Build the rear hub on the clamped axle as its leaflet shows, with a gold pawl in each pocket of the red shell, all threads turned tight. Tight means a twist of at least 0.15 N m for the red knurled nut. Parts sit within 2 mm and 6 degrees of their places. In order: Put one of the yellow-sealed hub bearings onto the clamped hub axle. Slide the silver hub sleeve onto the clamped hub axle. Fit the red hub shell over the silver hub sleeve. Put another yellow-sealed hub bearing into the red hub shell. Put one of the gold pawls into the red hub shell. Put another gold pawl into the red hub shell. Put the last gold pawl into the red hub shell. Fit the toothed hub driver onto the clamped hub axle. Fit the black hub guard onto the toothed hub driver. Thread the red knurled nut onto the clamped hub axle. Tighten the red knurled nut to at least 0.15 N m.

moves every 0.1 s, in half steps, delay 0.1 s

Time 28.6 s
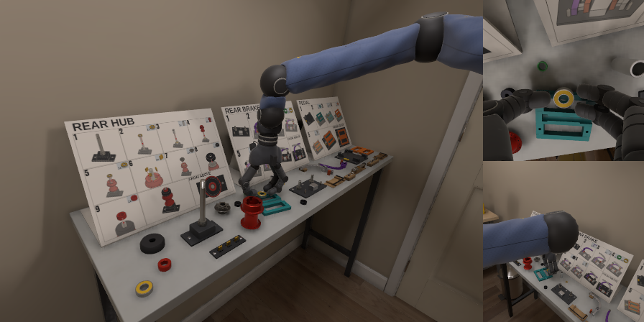C523 R527608428499600500589500546035t500470658i515528660m485528660e630483429

Rt500506500i500496500m500496500
Rt500507500i500495500m500495500
Ri500495500
Ri500495500m500495500
Ri500495500m500495500
Rt500502500m500495500
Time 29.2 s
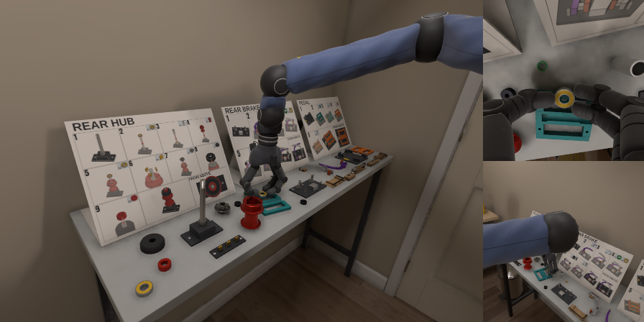C523 R527608428499600500589500546024t500477658i515523660m485523660e630483429

R501496496t500500499i500499499m500498499
Rt500503497i500498498m500496497
R501496498t500506496i500496497m500494496
R501488498
R501482498t500507498i500495499m500494498
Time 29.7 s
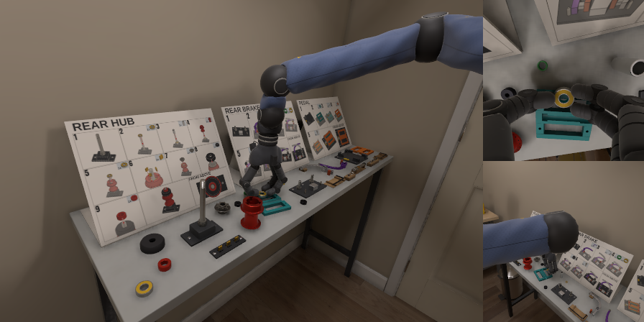C523 R527608427499600500589500546021t500477658i515519659m485521660e630483429

R501478498t500505498i500496499m500495498
R501478496
R498476494
R495472491e493484496
R482458474
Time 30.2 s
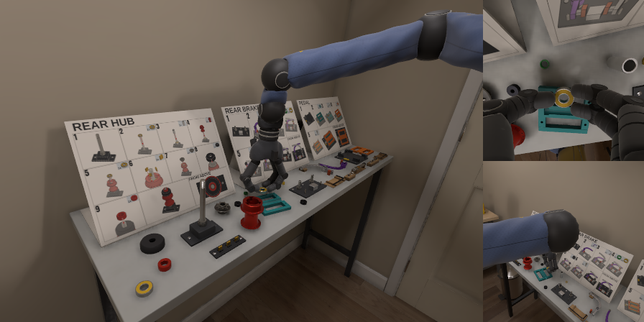C523 R527603427499600500589501546021t500477658i515519660m485521660e631481429

R468444455
R455434438t500506497m500494498
R445432429t500505498
R442432423499500498500
R441434422e436462473
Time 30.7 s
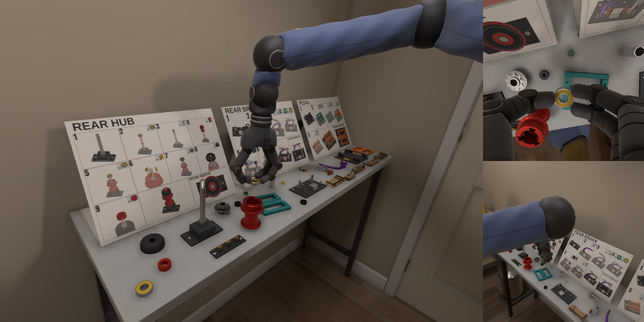C523 R518590416499600501589500546021t500477658i515519660m485521660e623473425

R441436422e435462471
R441438420e435466469
R441442420e433466466
R438446418e430446454
R438450418e431444450
